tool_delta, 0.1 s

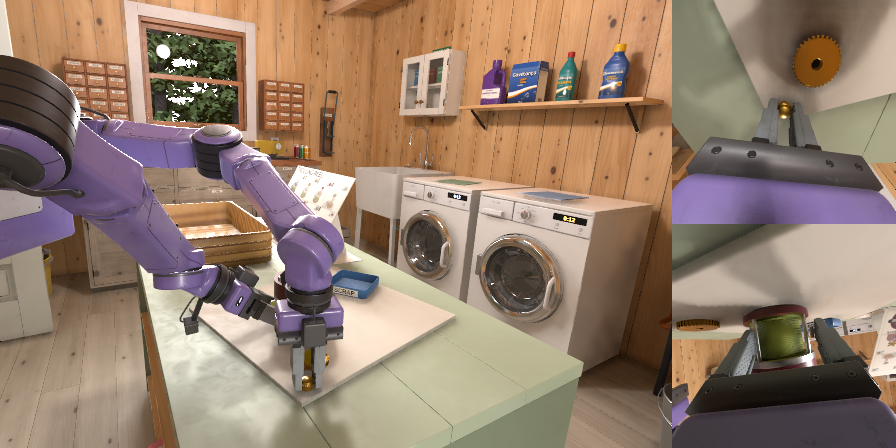R -102 342 681, 70 56 44, -53 0 85, 80. L -31 367 515, 0 100 0, 96 0 26, 20. Base. Camera 394, 1 23 97, 100 -4 0

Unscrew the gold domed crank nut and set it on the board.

R500500500500500500490 L500500502500500500480 B500500500
